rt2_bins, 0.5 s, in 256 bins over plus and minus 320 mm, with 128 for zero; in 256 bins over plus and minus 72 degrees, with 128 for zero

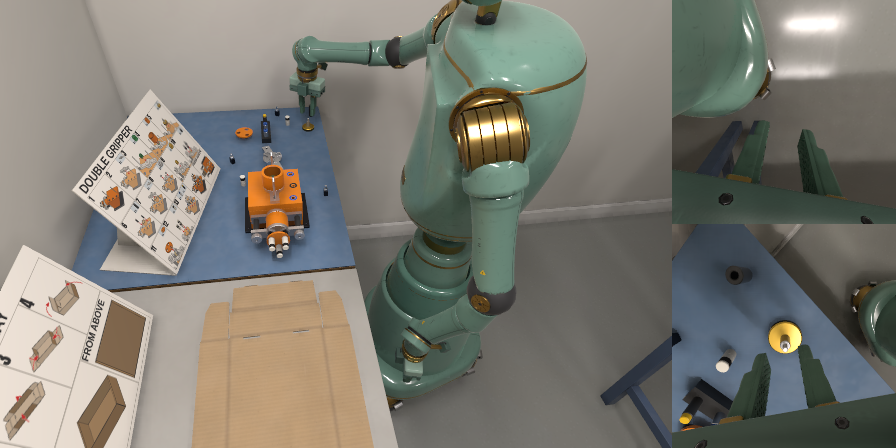R 457 -447 872, 0 0 -100, -95 30 0, 28. L 73 282 483, 0 0 -100, 2 100 0, 30. Base. Camera 268 842 1638, 4 -70 -71, -100 -9 3

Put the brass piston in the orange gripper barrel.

0 128 129 116 128 128 128 189 128 128 128 128 128 128 187 128 128 128
